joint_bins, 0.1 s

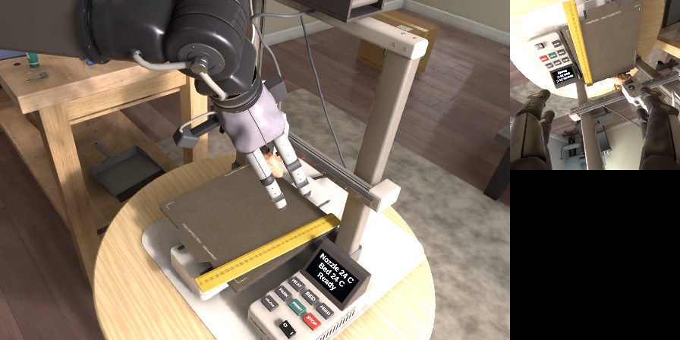R joints -44 202 192 26 -75 -124, 657 720 240, -11 48 -87, -95 21 24, 126, tips 18 -74 147, 18 74 147, -18 74 147, -18 -74 147. Torso joints 952. Camera 1001 379 603, -57 53 -63, 64 76 6

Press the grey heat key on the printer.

130 136 136 128 127 103 255 128 128 128 128 128 128 128 128 128 128 128 128 128
